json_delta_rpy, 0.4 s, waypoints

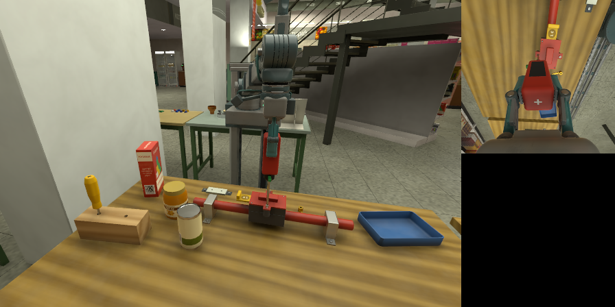R 930 212 279, 0 0 -100, -99 -12 0, 41. Base. Camera 1471 239 485, -89 -23 -39, -24 97 0

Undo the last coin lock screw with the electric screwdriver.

{"arm": {"position": {"x": 1.3, "y": -0.2, "z": -10.0}, "rotation": {"roll": 0.0, "pitch": 0.4, "yaw": 0.1}, "grip": 0.33}}
